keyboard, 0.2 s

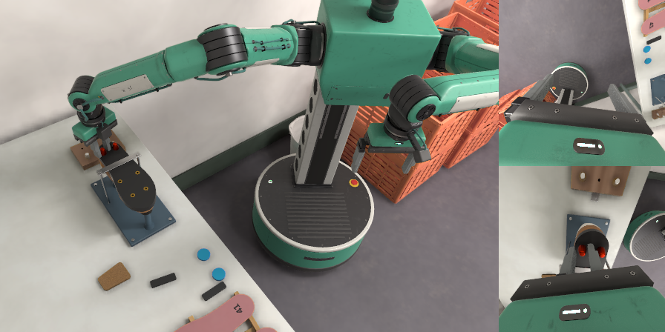R -355 947 825, 0 100 0, 57 0 82, 24. L 357 739 631, 0 100 0, -100 0 -4, 110. Base. Camera 1125, 6 77 64, 100 -7 0

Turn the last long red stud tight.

R> f1 w1 e6 x14
